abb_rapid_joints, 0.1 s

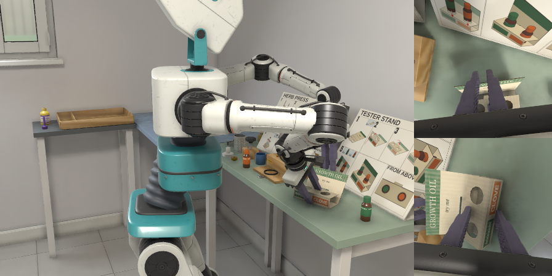R joints 92 26 -118 119 -145 51 -9, 459 6 31, 50 37 -79, -63 -47 -62, 48. L joints 103 14 -112 78 98 -76 99, 544 82 96, 12 9 -99, 60 -80 0, 15. Torso joints 340. Base. Camera -65 -1297 587, 12 96 -26, 99 -13 0
T_ROB_R: MoveAbsJ [91.6,26.1,-118.1,118.7,-144.9,51.4,-8.8], vmax, fine, tool0;
T_ROB_R: g_MoveTo 47.5;
T_ROB_L: MoveAbsJ [103.0,14.3,-112.2,78.5,97.7,-75.6,98.8], vmax, fine, tool0;
T_ROB_L: g_MoveTo 15.2;
Set_torso [340.1];
Set_base [0.0,0.0,0.0];

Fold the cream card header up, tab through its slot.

T_ROB_R: MoveAbsJ [91.4,26.0,-118.1,118.4,-145.2,51.3,-8.7], vmax, fine, tool0;
T_ROB_R: g_MoveTo 46.9;
T_ROB_L: MoveAbsJ [104.0,13.9,-113.0,81.5,95.6,-75.0,102.5], vmax, fine, tool0;
